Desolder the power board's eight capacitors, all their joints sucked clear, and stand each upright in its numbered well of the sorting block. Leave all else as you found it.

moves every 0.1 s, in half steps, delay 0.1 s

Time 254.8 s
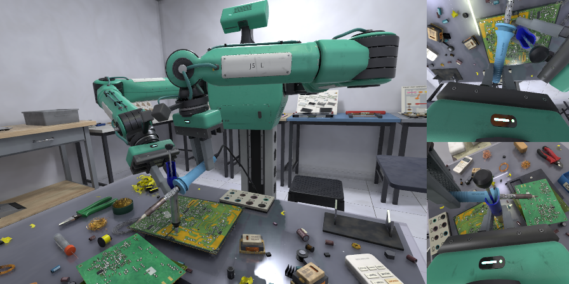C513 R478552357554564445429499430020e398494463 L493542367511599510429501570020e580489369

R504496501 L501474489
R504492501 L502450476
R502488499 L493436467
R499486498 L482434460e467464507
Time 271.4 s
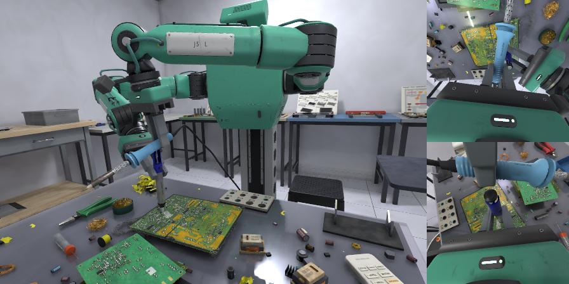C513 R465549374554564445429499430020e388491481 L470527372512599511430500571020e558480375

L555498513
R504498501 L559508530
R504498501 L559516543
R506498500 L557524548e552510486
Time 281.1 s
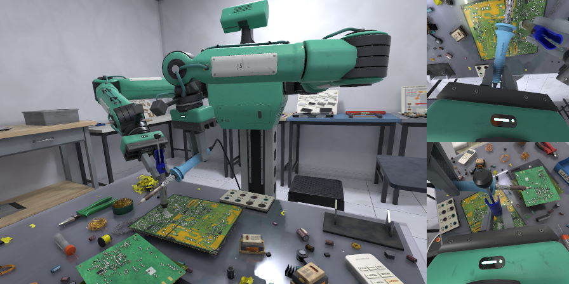C513 R467549373554564445429499430020e388491480 L490540379512599512430500571020e577488369

hold
hold
hold
hold
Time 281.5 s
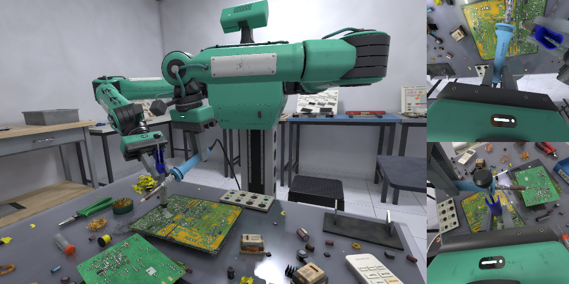C513 R467549373554564445429499430020e388491480 L490540379512599512430500571020e577488369

hold
hold
hold
hold
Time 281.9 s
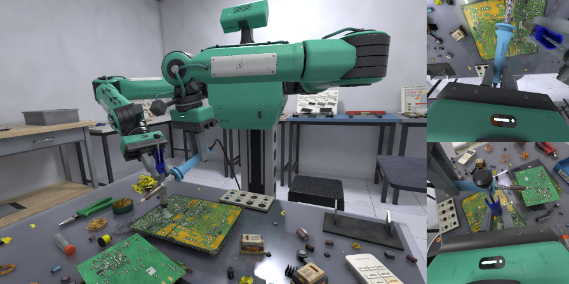C513 R467549373554564445429499430020e388491480 L490540379512599512430500571020e577488369

hold
hold
R511494483 L511496483
R523492462 L521492463
R535496441 L535494441e530492496
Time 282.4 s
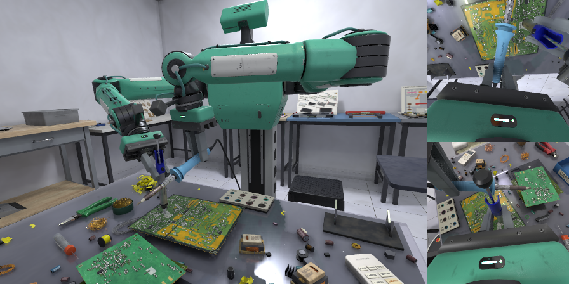C513 R468548371554564445429499430020e390491476 L491540377512599512430500571020e579488369

R539500429 L541500429
R535504437e540510433 L537506436
R525508455 L525510457
R512504479 L514504478
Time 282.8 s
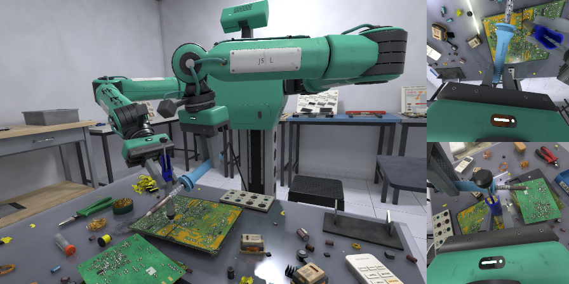C513 R476549357554564445429499429020e398492463 L498540363511599512430499571020e585487368

hold
R501496502
hold
L501498502
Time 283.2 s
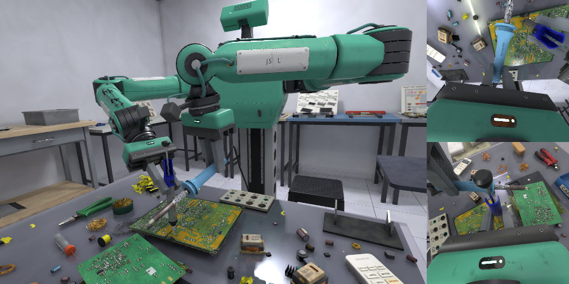C513 R477550355554564445429499430020e398493463 L499541361512599512430500571020e586487368

hold
hold
R501498504
L511492496
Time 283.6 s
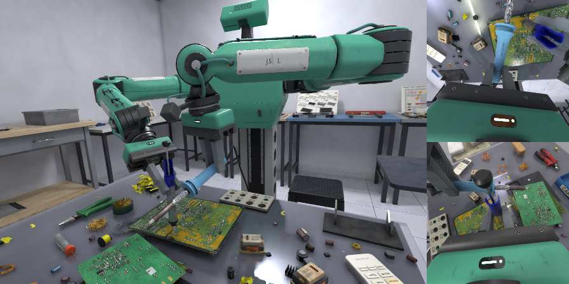C513 R477550355554564445429499430020e398493463 L499541361512599512430500571020e586487368

L543480479
L576472468501506502500
L595482476499516504500
L599498491498524507500e595500505
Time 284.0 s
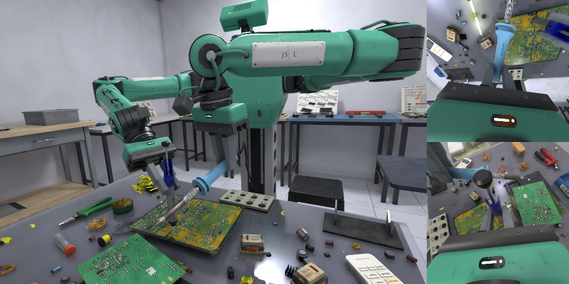C513 R477550355554564445429499430020e398493463 L511537356511599511432499574020e600486368

L592510504499530509500
L587514512501534508500
L584518517501534508500
L581520521499534509500
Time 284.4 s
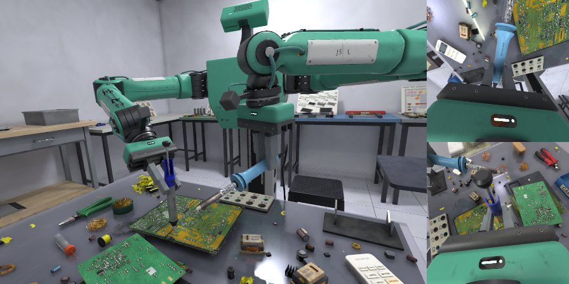C513 R477550355554564445429499430020e398493463 L531540358506599508452496588020e621488372

L579520521499534509500
L577520520499532509500e581508533
L579520519499534509500
L579520521499534509500
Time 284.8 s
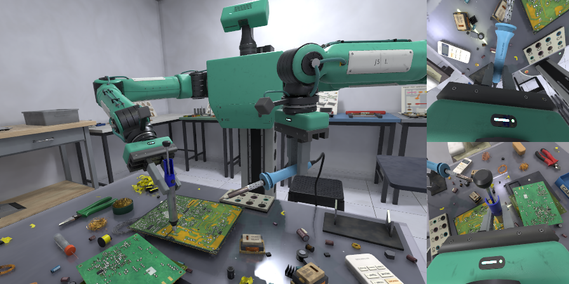C513 R477550355554564445429499430020e398493463 L548545362501600505476495597020e641490380

L579522521501534508500
L577518522501534508500
L577520522499534509500
L579520521499534509500
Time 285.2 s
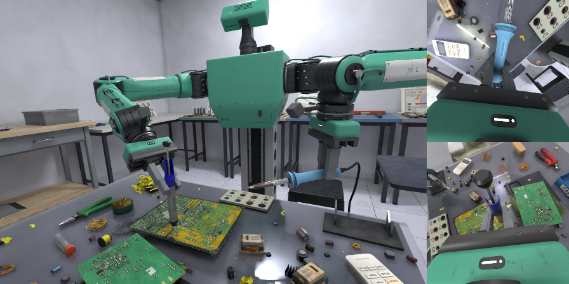C513 R477550355554564445429499430020e398493463 L565551366495600506503495600020e659492393

L579518521499532509500
L577518522499532509500
L577522522499534509500
L576526523499534509500
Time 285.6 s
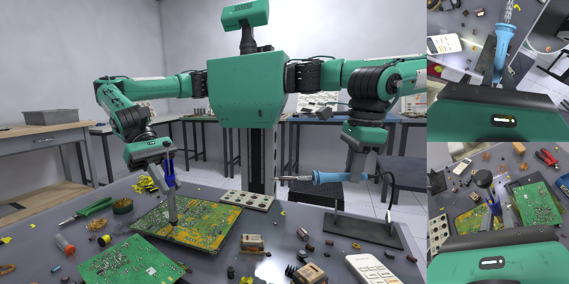C513 R477550355554564445429499430020e398493463 L583556371489599506528497596020e674492409

L571534522499530509500
L559536518500524506500
L533522510501514502500
L508504504
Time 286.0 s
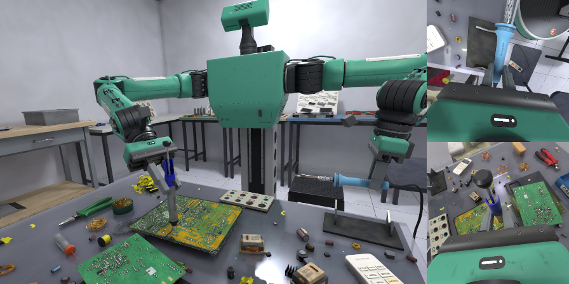C513 R477550355554564445429499430020e398493463 L597563375485599508547500588020e681490421

hold
hold
hold
hold
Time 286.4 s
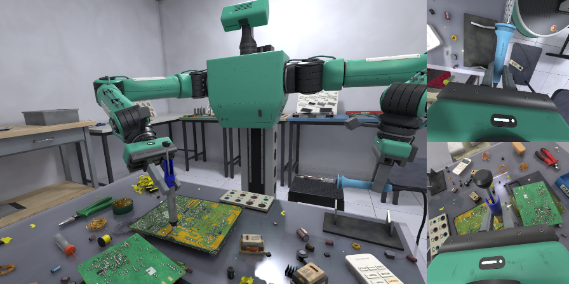C513 R477550355554564445429499430020e398493462 L597564375485599508548500588020e681491421

L497496503
hold
hold
hold
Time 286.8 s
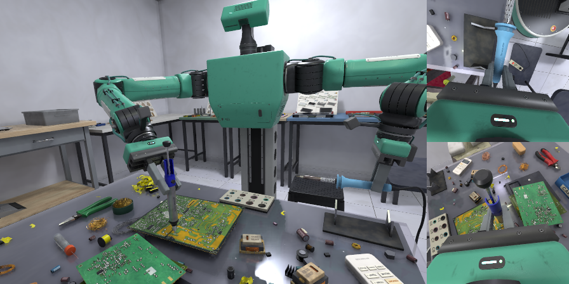C513 R477550355554564445429499430020e398493462 L597563375485599508548500588020e681491420

hold
hold
hold
hold
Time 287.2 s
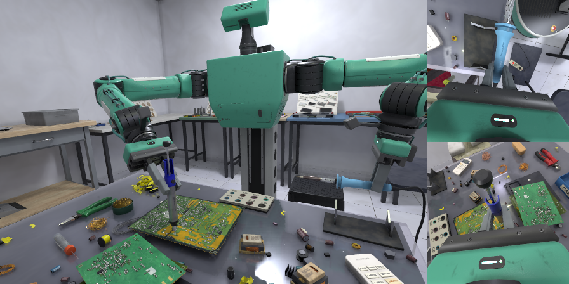C513 R477550355554564445429499430020e398493462 L597563375485599508548500588020e681491420

L485506469498502501500
L473518440
L475544447499502498500
L486564473
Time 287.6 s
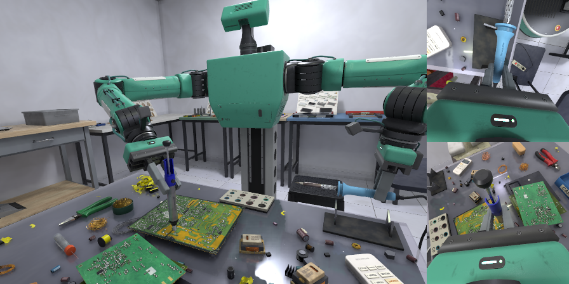C513 R477550355554564445429499430020e398493462 L593569365486599508549500587020e676493412

L495550493
L499524503
hold
L499500503
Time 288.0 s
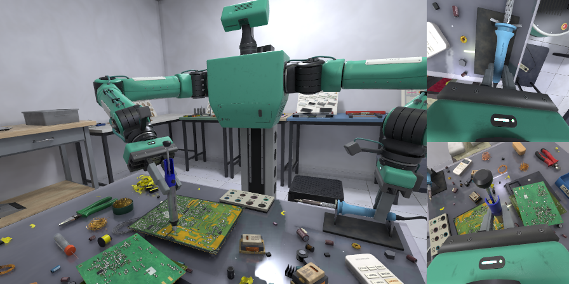C513 R477550355554564445429499430020e398493463 L592576364486599508549500587020e674495410

hold
hold
hold
hold
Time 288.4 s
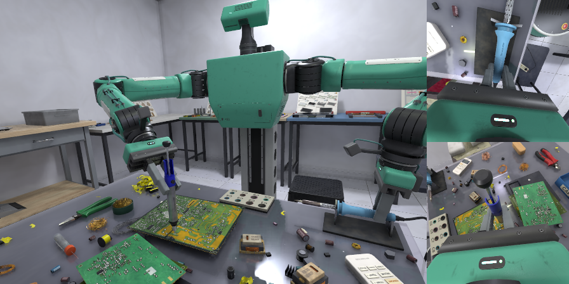C513 R477550355554564445429499430020e398493463 L592576364486599508549500587020e674495410

L501496502500500500514
hold
L499498503
hold
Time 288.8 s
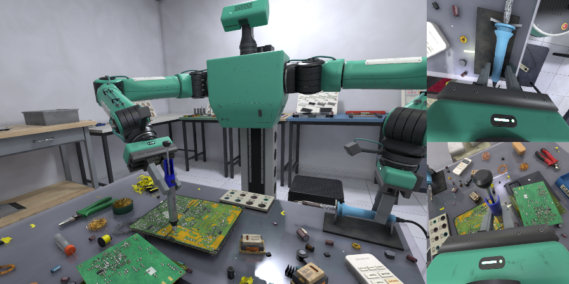C513 R477550355554564445429499430020e398493463 L592576364486599508549500587034e674495410

hold
hold
hold
hold
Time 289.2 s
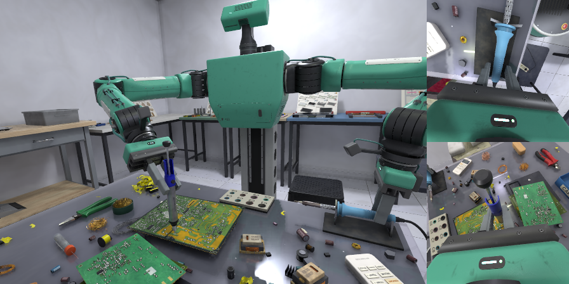C513 R477550355554564445429499430020e398493463 L592576364486599508549500587034e674495410

hold
hold
hold
hold
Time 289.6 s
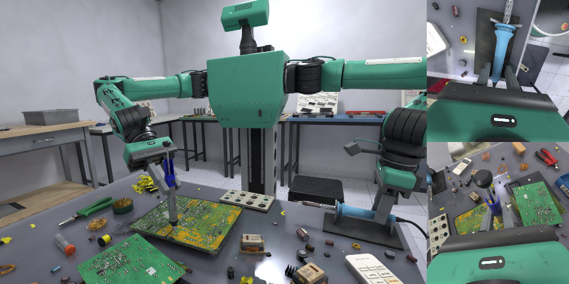C513 R477550355554564445429499430020e398493463 L592576364486599508549500587034e674495410

hold
hold
hold
hold
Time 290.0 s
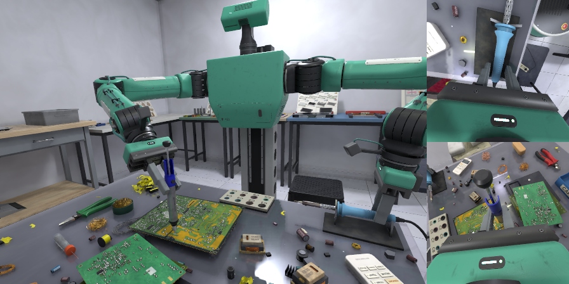C513 R477550355554564445429499430020e398493463 L592576364486599508549500587034e674495410

hold
hold
hold
hold
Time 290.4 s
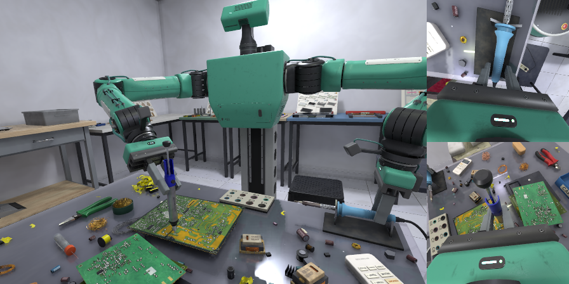C513 R477550355554564445429499430020e398493463 L592576364486599508549500587034e674495410

hold
hold
hold
hold
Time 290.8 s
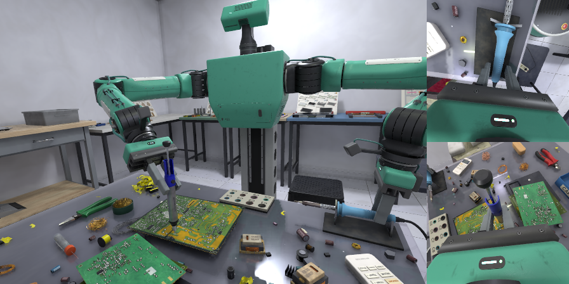C513 R477550355554564445429499430020e398493463 L592576364486599508549500587034e674495410

hold
hold
L504468499
L508438497500500500510
L504416499
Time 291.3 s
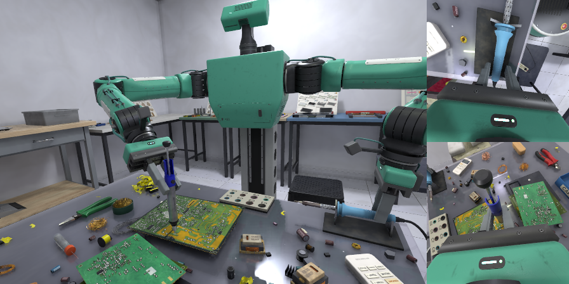C513 R477550355554564445429499430020e398493463 L593572363486599508549500587034e675494411

L494406502501500502500
L476406504505500507500e497484492
L459412504508500512500e490488482
L436424503511500519500e479494469
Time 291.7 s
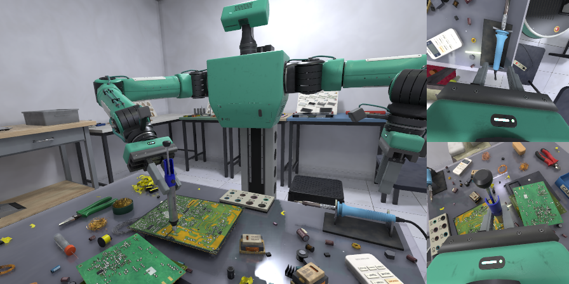C513 R477550355554564445429499430020e398493463 L590552364482598510549500587044e675491411

L417436505515500525500e472498461
L407444507516500528500e466498457
L403450508517500530500
L403452508517500530500
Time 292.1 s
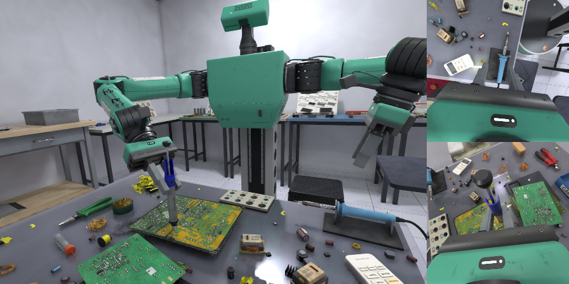C513 R477550355554564445429499430020e398493462 L572539364464591520549500587044e669490403

R501490504 L405452507517500530500
R505456507497498497500 L403450508517500530500
R511420513494496494500 L405450507517500530500
R529414528489490487500e486494522 L406450509517500532500e457506462
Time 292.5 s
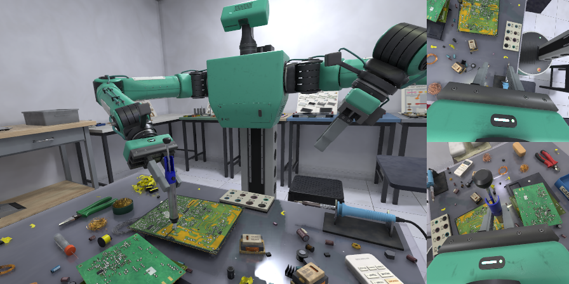C513 R478544356555562444430499429020e397491464 L551528365445578531550500587044e660492394

R543426540485486480500e484518527 L406450509517500532500e450506460
R550442546481484475500e483544531 L406454509516500528500e448510461
R550448546480484473500 L402460511516500528500
R548450547481484475500 L402472517513500525500
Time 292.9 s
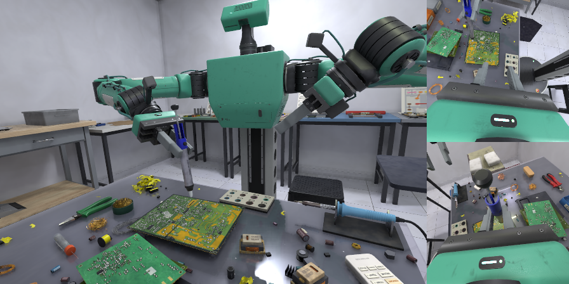C513 R487529364569546444437500422020e393497471 L530518366430559541550500587044e650494386

R551452550481482475500 L405488526511498519500
R551454550481482475500 L413512536506498511500e448518471
R545456546483484474500 L425530541502500506500
R527470529488490483500 L457522528
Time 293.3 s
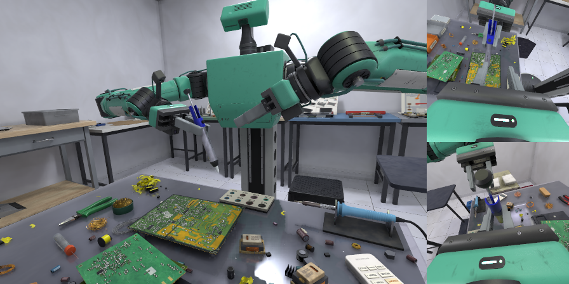C513 R498519374583525449448500415020e393512475 L510518372424547544550500587044e639499379

R510488511 L487508511
hold
R503500503
hold
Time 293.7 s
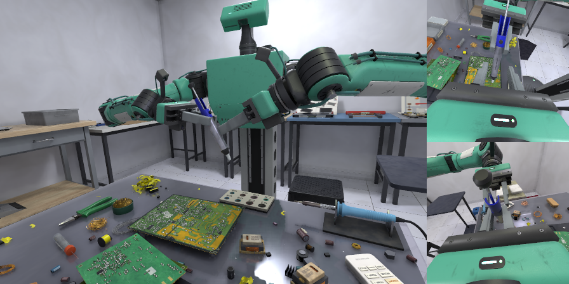C513 R500516377585519451450499413020e394515476 L507520374423547544550500587044e637499379

hold
R499500503
hold
R499498503
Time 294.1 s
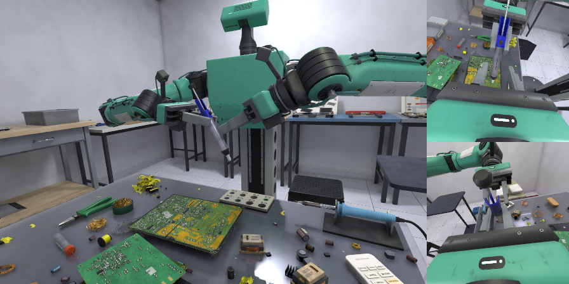C513 R500517377585519451450500413020e394515476 L507520374423547544550500587044e637499379

hold
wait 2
L488500508
L475504513
L466512518
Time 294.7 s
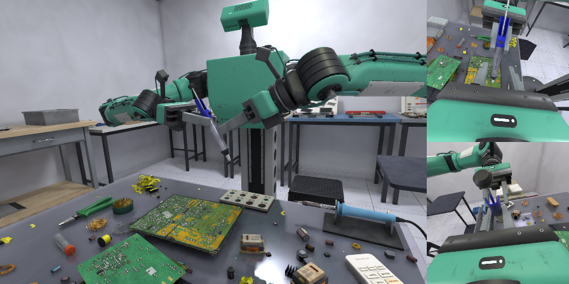C513 R500517377585519451450500413020e394515476 L505521375424547544550500587044e635500378

L467516520
L478512516
L491504510
L498500505
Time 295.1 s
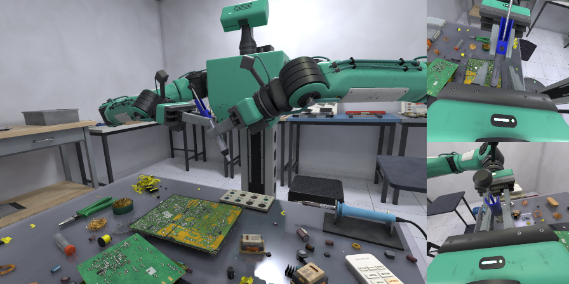C513 R499517377585519451450500413020e394515476 L499524378424547544550500587044e632501376

hold
L501498502500500500460
L501498502500500500460
L501498502500500500460
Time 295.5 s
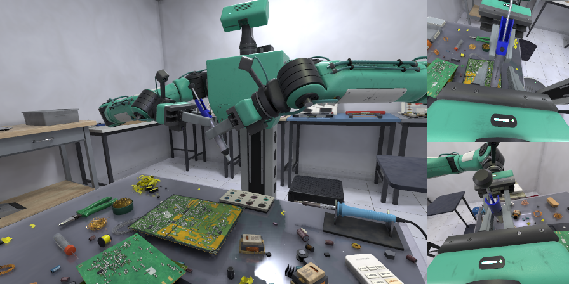C513 R500517377585519451450500413020e394515476 L499524378424547544550500587031e631501376

L501498504500500500479
R498498501500502500524
hold
hold
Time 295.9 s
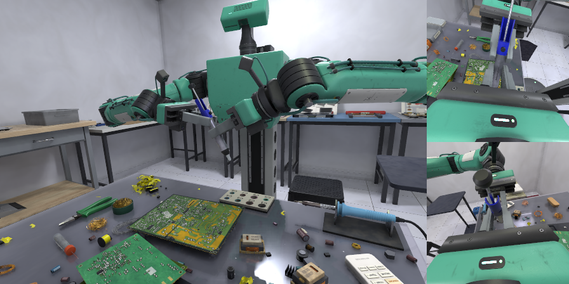C513 R499517377585519451450500413037e394515476 L499524378423547544550500587019e632502376

hold
R496496506
R464490525e486500532
R433482544500500500482e472502567
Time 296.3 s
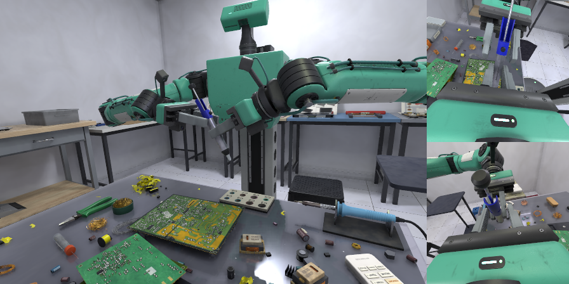C513 R498516378585519451450500414044e392514480 L499524378423547544550500587019e632501376

R417480554499500503500e472504577
R418482551499500504500e472494577
R428488544501504515500
R438492536500508525500
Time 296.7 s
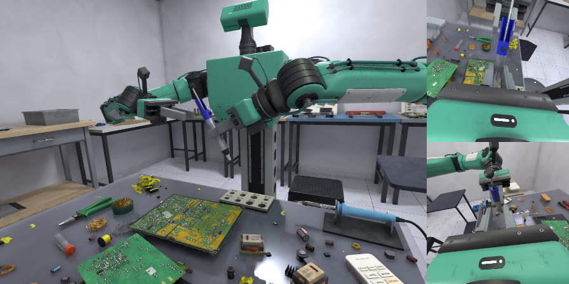C513 R480513388584522450449498414026e385511497 L499524378423547544550500587019e632501376

R450498528500510530500
R458502521498510532500
R465504516498510532500
R467504516500512532500
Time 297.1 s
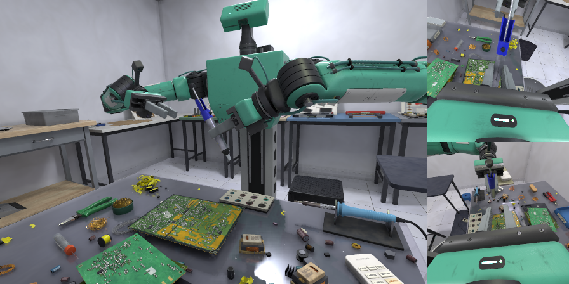C513 R469513393572539443444485418026e381500505 L499524378423547544550500587019e632501376

R470504517500512532500e495454516
R469502515500512532500e498458511 L501498502
R469502515500510532500e496464512
R469504515501510534500e499474509 Le499500498
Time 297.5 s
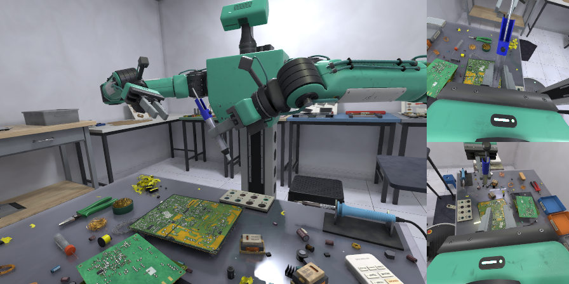C513 R462514396556554437442471424026e380491509 L499524378423547544550500587019e631501376

R469502515500512532500
R469498515498512532500
R469502515498512532500
R467502516501512534500
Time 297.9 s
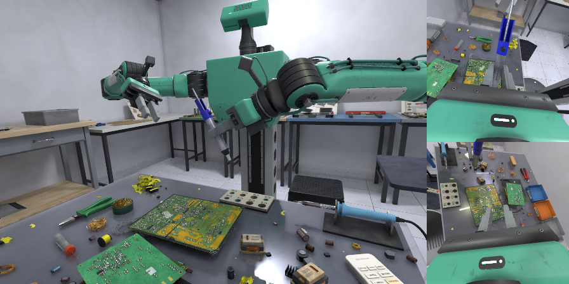C513 R455515399535565432445456429026e380487511 L499524378423547544550500587019e631501376

R467500516500512532500
R469498515500510532500
R469500515500510532500
R467500516498512532500
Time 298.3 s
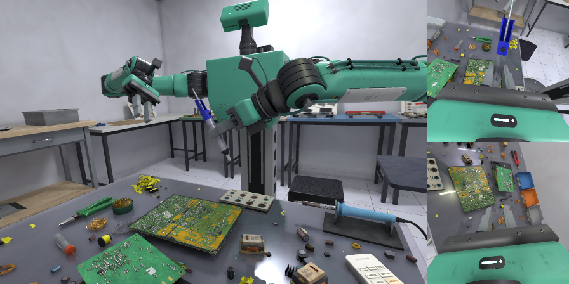C513 R447515402513570430451443434026e380484511 L499524378423547544550500587019e631501376

R468498517498512532500
R468498517500512532500e501484491
R468498517500512532500
R470496517500512532500
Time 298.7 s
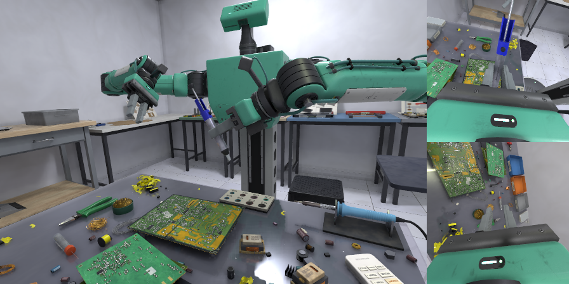C513 R440515405489570429460432439026e380481511 L499524378423547544550500587019e631500376

R468496517501512534500
R469496515500510530500
R482496510500506517500
hold
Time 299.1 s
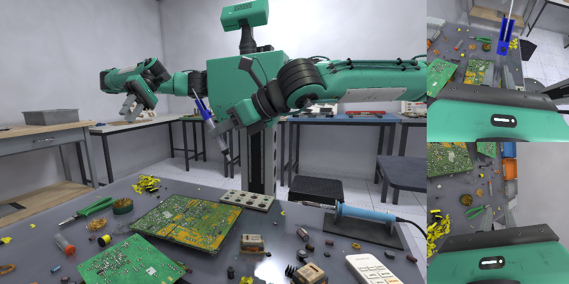C513 R433515408469565430472424442026e381480509 L499524378423547544550500587019e631500376

R501498502501502502500
hold
R503500501
hold
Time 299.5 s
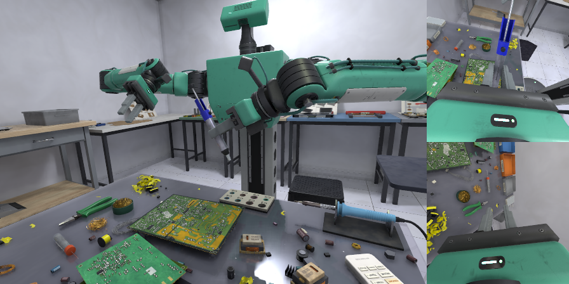C513 R432515408467564431472424442026e381480508 L499524378423547544550500587019e631500376

hold
L503498501
R503498501 L503500501
hold
hold
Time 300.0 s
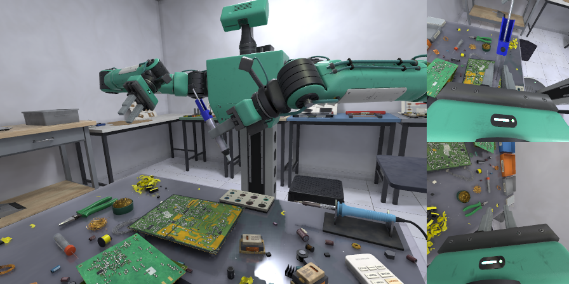C513 R433515408467565431472424442026e381480508 L499524378423547544550500587019e632501376

hold
L483516537497500499500
L467536571495498493500
L464546574492496484500
L471546563489496474500e446456478
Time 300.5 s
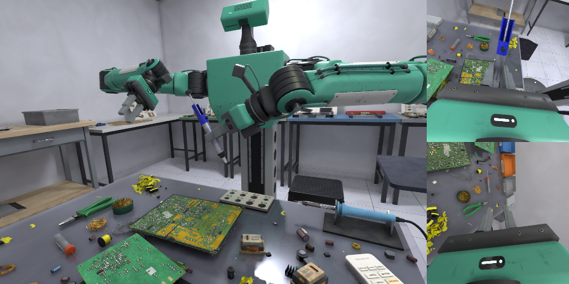C513 R433515408467565431472424442026e381480508 L494530387425551542549500587019e627499374

L480544551487494469500e442436478
L485542541485494469500
L485540537485494469500
L487538536484494467500
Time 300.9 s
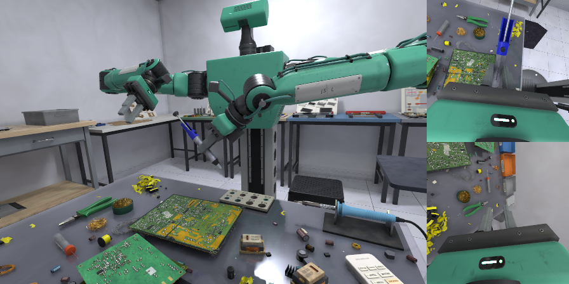C513 R433515408467565431472424442026e381481508 L489540398437570533545497589019e613486370

L489538536484492467500
L489536536487492469500e412448497
L489536536487494469500
L489536536485494469500
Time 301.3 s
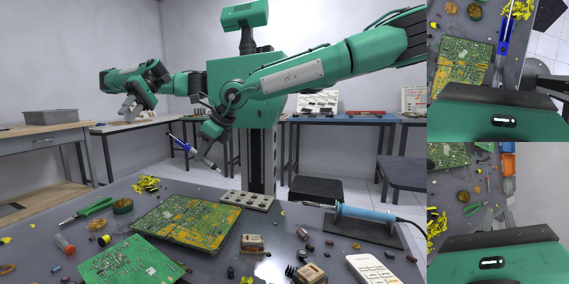C513 R433515408467565431472424442026e381480508 L486549405455587522539496592019e594475369

R503498501 L491536535485494469500
L490534533485494469500
L491538535484494467500
L489542536484494467500e390486530
